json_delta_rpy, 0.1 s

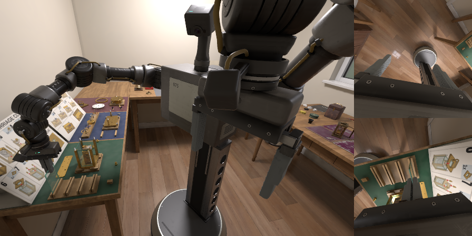R 647 -254 123, 0 0 -100, 87 -49 1, 2. L 426 375 477, 0 0 -100, 0 -100 0, 110. Base. Camera 618 461 647, -61 -64 -46, -74 67 5

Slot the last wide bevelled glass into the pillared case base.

{"right": {"position": {"x": -4.3, "y": -2.3, "z": 14.9}, "grip": 0.03}}
